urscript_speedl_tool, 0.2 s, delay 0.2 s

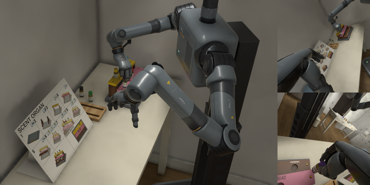R -26 1120 1656, -1 100 0, 49 0 -87, 12, tips 17 31 123, 25 60 125, 6 59 125, -13 41 57. L -8 854 1025, -1 100 0, 53 1 -85, 96, tips 17 13 122, 29 -106 123, 6 -107 125, -18 -107 121. Base. Camera 1308, 2 59 81, 100 -4 0

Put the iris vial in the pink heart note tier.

speedl(in_tool([0.102, -0.161, 0.065, -0.01, -0.04, 0.22]), a=5) # right
rq_move(253) # right
set_thumb([0.000, 0.000, 0.000]) # right
set_index([0.000, 0.000, 0.000]) # right
set_middle([0.000, 0.000, 0.000]) # right
set_ring([0.000, 0.000, 0.000]) # right
speedl(in_tool([0.000, 0.000, 0.000, 0.00, 0.00, 0.00]), a=5) # left
rq_move(0) # left
set_thumb([0.000, 0.000, 0.000]) # left
set_index([0.000, 0.000, 0.000]) # left
set_middle([0.000, 0.000, 0.000]) # left
set_ring([0.000, 0.000, 0.000]) # left
set_base([0.000, 0.000, 0.00])
